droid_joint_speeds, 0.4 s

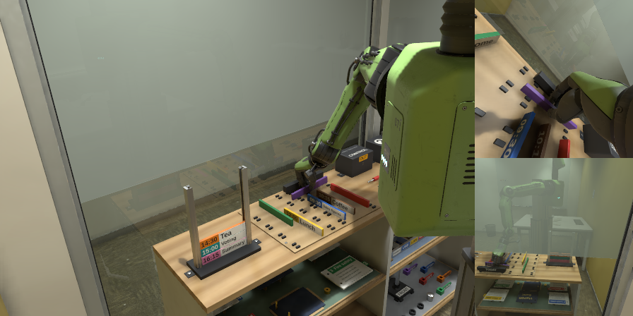R joints -64 81 79 -31 117, 178 -705 30, -19 -24 -95, 62 -78 7, 3, tips 15 38 123, 24 56 125, 6 56 125, -10 40 62. Torso joints 738. Base. Camera 291 529 698, 9 -91 -41, -100 -7 -7

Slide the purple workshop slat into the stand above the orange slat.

[0.00, 0.07, 0.35, -0.85, -0.23, 1.00, 0.000, 0.000, 0.000, 0.000, 0.000, 0.000, 0.000, 0.000, 0.000, 0.000, 0.001, -0.007, 0.000, 0.000, 0.000, 0.000]
